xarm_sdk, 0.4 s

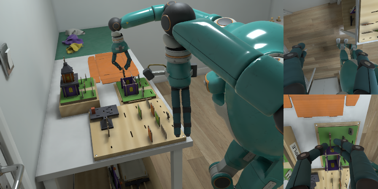R 547 -446 102, -6 0 -100, -96 -26 6, 13, tips 0 -16 145, 12 15 147, -12 14 147. L 329 308 272, 0 0 -100, 0 -100 0, 126, tips 0 75 145, 12 -74 147, -12 -74 147. Base. Camera 392 857 631, 4 -88 -48, -100 -1 -7
right.set_servo_cartesian([547.5, -445.7, 101.7, 176.7, 0.6, -74.8])
right.set_gripper_position(90)
right.move_thumb(0.0, -15.8, 145.3)
right.move_index(11.5, 14.8, 146.5)
right.move_middle(-11.5, 14.5, 146.8)
left.set_servo_cartesian([329.1, 307.9, 272.1, 179.9, -0.1, 0.0])
left.set_gripper_position(850)
left.move_thumb(0.0, 75.1, 145.4)
left.move_index(11.5, -74.0, 146.5)
left.move_middle(-11.5, -74.0, 146.5)
base.move(0.0, 0.0, 0.0)

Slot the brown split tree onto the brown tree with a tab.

right.set_servo_cartesian([552.4, -394.3, 137.9, 177.1, 8.1, -74.8])
right.set_gripper_position(91)
right.move_thumb(0.0, -15.9, 145.2)
right.move_index(11.5, 14.1, 146.6)
right.move_middle(-11.5, 13.8, 146.9)
left.set_servo_cartesian([329.2, 307.7, 272.1, 179.9, -0.1, 0.0])
base.move(-0.1, -0.3, 0.0)
